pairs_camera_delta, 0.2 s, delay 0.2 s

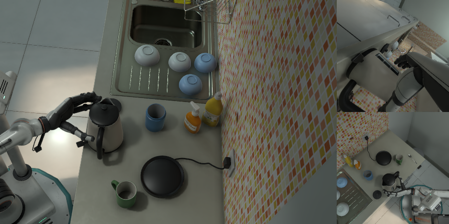R -296 37 1693, 98 18 13, 4 -73 68, 136, tips 21 -26 169, 30 159 171, 6 159 172, -18 160 166, -40 157 139. Camera 1599, 10 -55 -83

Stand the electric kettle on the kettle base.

position x=+28 y=+3 z=+4 rotation rx=+0.0 ry=+0.4 rz=-0.3 thumb thumb_x=+0 thumb_y=+1 thumb_z=+1 index index_x=+0 index_y=-2 index_z=+1 middle middle_x=+0 middle_y=-1 middle_z=+0 ring ring_x=+0 ring_y=-2 ring_z=+1 little little_x=+0 little_y=-1 little_z=+1
